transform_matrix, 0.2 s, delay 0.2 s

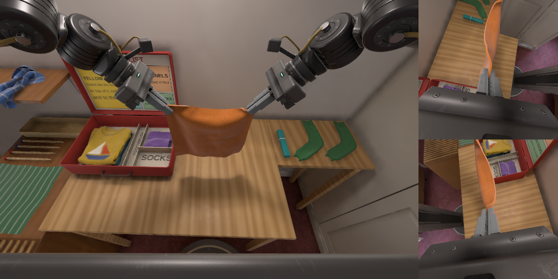R 469 -117 384, -1 61 -79, 100 0 -1, 3. L 467 113 384, 0 -62 -79, -100 0 0, 3. Base. Head 0 52. Camera 126 -1 686, 62 0 -79, 0 -100 0
right matrix: 0.000 1.000 -0.008 0.469 0.790 0.005 0.613 -0.117 0.613 -0.007 -0.790 0.384; gripper: 0.003
left matrix: 0.004 -1.000 0.000 0.467 -0.788 -0.003 -0.615 0.113 0.615 0.002 -0.788 0.384; gripper: 0.003
base: 0.000 0.000 0.000
head: 0.002 0.906

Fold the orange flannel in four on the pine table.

right matrix: 0.001 1.000 -0.008 0.469 0.791 0.004 0.612 -0.115 0.612 -0.007 -0.791 0.384; gripper: 0.004
left matrix: 0.002 -1.000 -0.001 0.467 -0.787 -0.001 -0.617 0.114 0.617 0.002 -0.787 0.384; gripper: 0.002
base: 0.000 0.000 -0.030
